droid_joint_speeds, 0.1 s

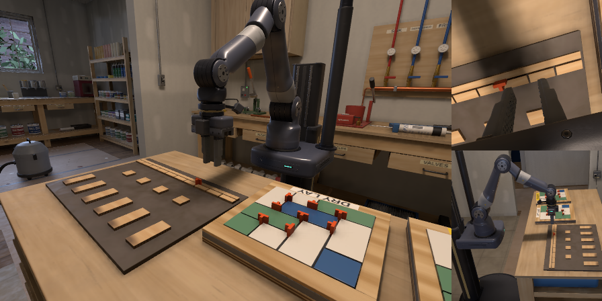R joints -2 38 82 1 60 3, 538 22 98, 1 1 -100, 2 100 1, 30. Torso joints 514. Base. Camera 968 419 290, -75 -61 -27, -63 77 2

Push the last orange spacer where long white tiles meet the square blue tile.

[0.26, 0.09, 0.05, 0.00, -0.14, -0.26, 0.73, 0.000, 0.000, 0.000, 0.00]
